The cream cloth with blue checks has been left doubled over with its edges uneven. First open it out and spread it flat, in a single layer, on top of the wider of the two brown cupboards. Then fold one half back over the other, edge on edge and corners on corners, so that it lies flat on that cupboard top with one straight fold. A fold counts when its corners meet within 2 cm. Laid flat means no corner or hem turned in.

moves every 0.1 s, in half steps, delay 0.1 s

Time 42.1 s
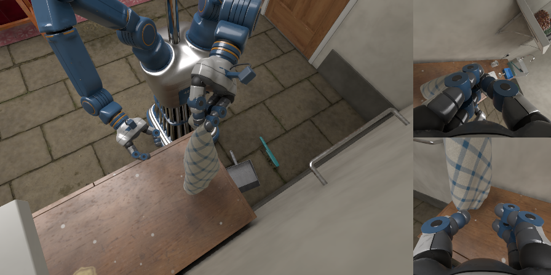C566 R464668315573541445440500420035t500470616i515528617m484528618e412582387 L504593305467541415429430494000t500504615i518492620m483492620e545585423

hold
hold
hold
hold
L502498500501494506500
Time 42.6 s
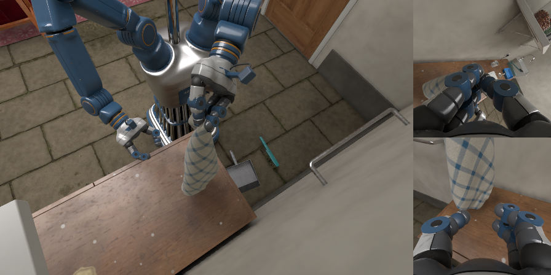C566 R464668315573541445440500420035t500470616i515528617m484528618e412582387 L504593305467541415429430494000t500504615i518492620m483492620e545585423

L504498499500488514500e503498506
L504498499499482522500
L506498499500478526500
L504498499500478528500
L506500497498476529500
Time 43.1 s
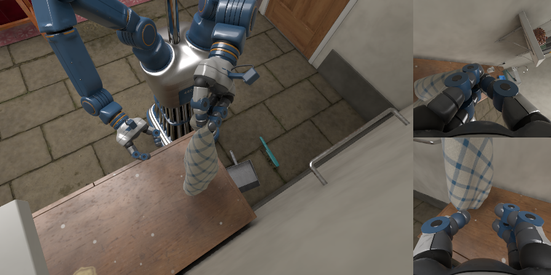C566 R464668315573541445440500420035t500470616i515528617m484528618e412582387 L505593304472536411442420486000t500504615i518492620m483492620e543583426

L508498497498476529500
L506498499500476528500
L506498499500476528500
L506498497500476528500
L506498497500476528500
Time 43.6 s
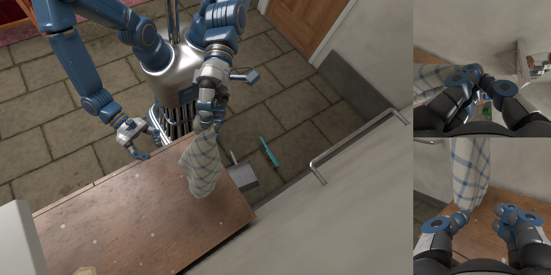C566 R464668315573541445440500420035t500470616i515528617m484528618e412582387 L506593303484529406470407476000t500504615i518492620m483492620e533577430

L506498497500476528500
L506498499500476528500
L506498499500476528500
L506498497500476526500
L506496497498476527500
